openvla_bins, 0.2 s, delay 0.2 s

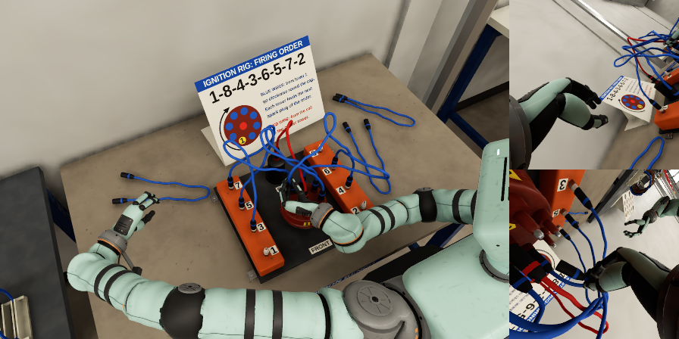R 90 34 987, -18 -80 57, -98 19 -4, 0, tips 12 31 106, 22 42 105, 7 41 107. L -251 93 927, 32 -21 93, -27 91 30, 22, tips 13 -22 105, 20 -57 105, 5 -57 105. Base. Camera 1052, -3 -56 -83

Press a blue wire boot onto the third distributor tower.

128 128 128 128 129 128 0 128 128 128 128 128 128 128 128 128 128 128 128 128 128 128 70 128 128 128 128 128 128 128 128 128 128 128 128
